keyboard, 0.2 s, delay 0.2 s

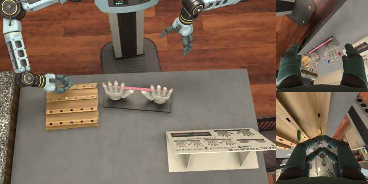R -352 1374 563, 67 72 17, -7 -17 98, 0, tips 18 -6 130, 19 7 131, -19 5 130, -19 -5 130. L 167 1170 686, -19 97 -18, 71 0 -71, 112, tips 18 66 131, 19 -66 131, -19 -66 131, -19 66 131. Base. Camera 1445, 0 93 36, 100 0 0

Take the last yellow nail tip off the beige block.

R> r7
